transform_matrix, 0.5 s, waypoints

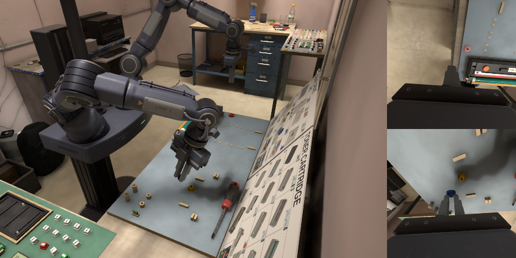R 528 -236 84, -29 -21 -93, 93 -30 -22, 12. L 500 344 167, 0 0 -100, 1 -100 0, 0. Base. Camera 818 -738 636, -36 75 -55, 91 42 -2
right matrix: 0.234 0.928 -0.291 0.528 0.930 -0.300 -0.211 -0.236 -0.284 -0.221 -0.933 0.084; gripper: 0.012
left matrix: 1.000 0.005 0.001 0.500 0.005 -1.000 -0.004 0.344 0.001 0.004 -1.000 0.167; gripper: 0.000
base: 0.000 0.000 0.000

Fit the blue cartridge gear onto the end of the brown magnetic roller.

right matrix: 0.426 0.790 -0.441 0.466 0.800 -0.102 0.592 -0.085 0.423 -0.605 -0.675 0.103; gripper: 0.000
left matrix: 1.000 0.005 0.001 0.501 0.005 -1.000 -0.003 0.344 0.001 0.003 -1.000 0.167
